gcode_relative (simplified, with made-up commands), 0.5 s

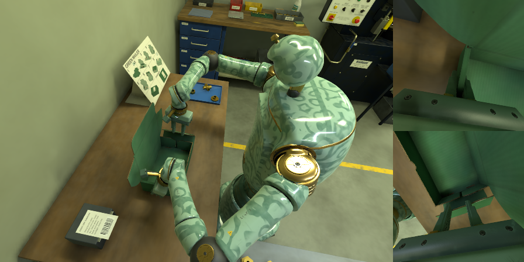R 480 -34 932, 1 6 -100, 98 -19 0, 34. L 524 217 834, 42 -2 -91, -3 -100 1, 9. Base. Camera 345 560 1609, 6 -67 -74, -98 -16 7

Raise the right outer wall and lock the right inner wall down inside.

T1 G91 G1 X9.8 Y-30.9 Z7.9 A13.5 B4.7 C-37.9 S71.5
T2 G91 G1 X0.0 Y0.0 Z0.0 A0.0 B0.0 C0.0 S0.0
